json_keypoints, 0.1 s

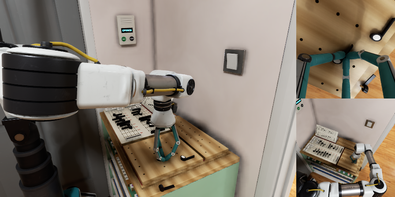R 513 -350 815, 0 0 -100, 5 -100 0, 0, tips 0 -7 199, 4 4 199, -4 4 199. Base. Camera 280 -841 1249, 33 88 -34, 93 -37 -5
{"arm": {"points": [513.0, -349.5, 934.6, 512.7, -339.6, 814.6, 513.7, -359.6, 814.6], "thumb": [0.0, -6.9, 199.0], "index": [4.0, 4.2, 198.8], "middle": [-4.3, 3.7, 198.7]}, "base": [0.0, 0.0, 0.000]}

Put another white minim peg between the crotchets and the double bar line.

{"arm": {"points": [514.5, -349.6, 943.2, 514.1, -333.6, 823.1, 515.7, -366.1, 823.2], "thumb": [0.0, 8.2, 192.8], "index": [-12.8, -7.8, 190.4], "middle": [13.0, -7.8, 190.2]}, "base": [0.1, 0.0, 0.000]}
